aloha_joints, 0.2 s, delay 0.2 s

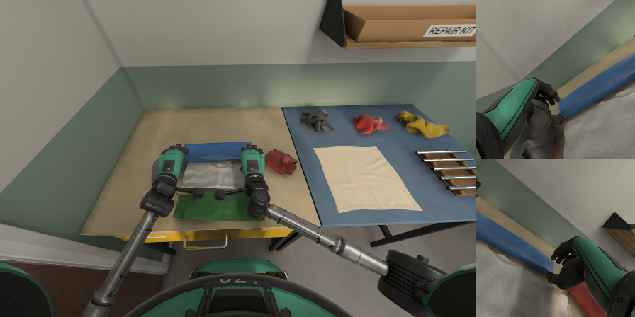R joints 20 28 -60 111 -50 -61 81, 492 -27 828, 66 4 -75, 75 2 66, 27, tips 15 26 124, 21 68 125, 4 68 125, -12 68 122, -27 70 109. L joints -15 16 -10 119 -36 -25 48, 493 200 827, 66 2 -75, -75 -2 -66, 26, tips 15 -26 125, 21 -67 126, 4 -68 126, -13 -68 122, -27 -70 110. Torso joints 257. Base. Head 0 46. Camera 127 0 1303, 61 0 -79, 0 -100 0
[-0.255, 0.284, -0.178, 2.085, -0.625, -0.437, 0.842, 0.27, 0.015, -0.026, 0.125, 0.021, -0.067, 0.126, 0.004, -0.068, 0.126, -0.013, -0.068, 0.122, -0.027, -0.070, 0.110, 0.350, 0.489, -1.051, 1.933, -0.868, -1.062, 1.418, 0.28, 0.015, 0.026, 0.124, 0.021, 0.068, 0.125, 0.004, 0.068, 0.125, -0.012, 0.068, 0.122, -0.027, 0.070, 0.109, 0.257, 0.000, 0.000, 0.000, 0.000, 0.803]

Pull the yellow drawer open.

[-0.233, 0.424, -0.201, 2.226, -0.445, -0.643, 0.785, 0.28, 0.015, -0.026, 0.125, 0.021, -0.067, 0.126, 0.004, -0.067, 0.126, -0.013, -0.068, 0.122, -0.027, -0.070, 0.110, 0.361, 0.522, -1.000, 2.082, -0.686, -1.141, 1.256, 0.28, 0.015, 0.025, 0.124, 0.021, 0.068, 0.125, 0.004, 0.068, 0.125, -0.012, 0.068, 0.122, -0.027, 0.069, 0.109, 0.257, 0.000, 0.000, 0.000, 0.000, 0.803]
